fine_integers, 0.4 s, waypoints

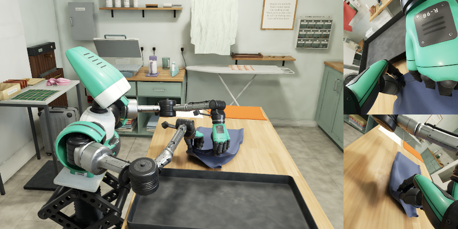R 476 72 224, 4 10 -99, 31 95 11, 0, tips 15 50 123, 22 62 126, 4 60 126, -13 55 122, -28 56 109. L 591 59 223, -3 16 -99, -17 97 16, 0, tips 16 -41 123, 21 -53 126, 5 -51 125, -12 -47 122, -28 -49 110. Base. Camera 482 -1138 879, -7 93 -37, 100 8 0
47581,7238,22358,4840,30710,1674,0,1491,4964,12333,2161,6247,12570,392,6042,12557,-1290,5456,12192,-2769,5558,10920,59108,5863,22343,2700,-31062,-2534,0,1560,-4079,12332,2143,-5260,12627,500,-5055,12469,-1235,-4681,12161,-2793,-4926,10963,0,0,0

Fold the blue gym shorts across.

47755,7060,23442,4846,30704,2080,0,1879,7758,10773,2019,4327,11857,474,5009,12086,-1275,5371,12165,-2764,5565,10919,59273,5607,23457,2687,-31054,-2780,34,1924,-6949,10908,1841,-3058,11726,513,-4238,12039,-1229,-4741,12201,-2786,-4922,10963,3,-1,0
